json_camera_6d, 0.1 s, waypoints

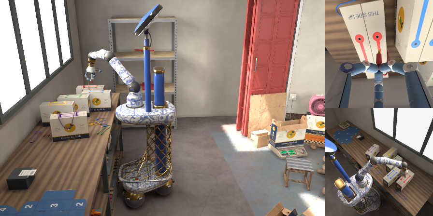R -711 -272 2866, -17 91 39, -56 24 -80, 2, tips 0 -10 133, 10 4 133, -6 3 134. Base. Camera 1039, -1 -93 -36
{"arm": {"position": [-0.711, -0.272, 2.866], "rotation": [0.814, 0.349, -0.464, -0.556, 0.235, -0.798], "gripper": 0.002, "thumb": [0.000, -0.010, 0.133], "index": [0.010, 0.004, 0.133], "middle": [-0.006, 0.003, 0.134]}, "base": [0.000, 0.000, 0.000]}

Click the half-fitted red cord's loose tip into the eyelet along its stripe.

{"arm": {"position": [-0.704, -0.276, 2.870], "rotation": [0.716, 0.412, -0.564, -0.675, 0.200, -0.710], "gripper": 0.000, "thumb": [0.000, -0.007, 0.131], "index": [0.003, 0.002, 0.129], "middle": [0.001, 0.000, 0.129]}, "base": [0.000, 0.000, 0.000]}
